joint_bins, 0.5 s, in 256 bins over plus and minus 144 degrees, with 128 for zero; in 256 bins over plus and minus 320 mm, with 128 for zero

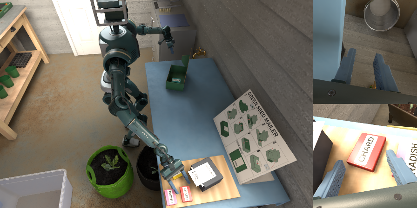R joints 81 85 -117 55 39 -15 -98, 401 -847 37, 50 -68 -54, -80 -60 -1, 68. L joints 32 57 -30 124 55 -98 51, 429 295 62, 31 3 -95, -13 99 -1, 30. Torso joints 389. Base. Camera 273 -1117 975, 1 65 -76, 100 -1 0

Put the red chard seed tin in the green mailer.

129 127 127 125 135 129 121 158 128 128 128 128 128 128 128 70 128 128 128 128
